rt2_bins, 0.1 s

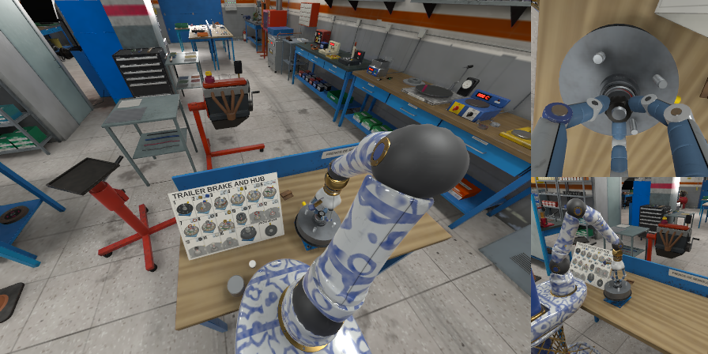R 350 -200 983, 0 1 -100, 99 -16 0, 24, tips 0 -21 146, 17 11 146, -17 9 146. Base. Head -15 46. Camera 18 130 1616, 67 -18 -72, -26 -97 0

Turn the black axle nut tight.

0 128 128 128 128 129 87 239 128 128 128 129 127 128 128 128 128 128 128 128 128 128
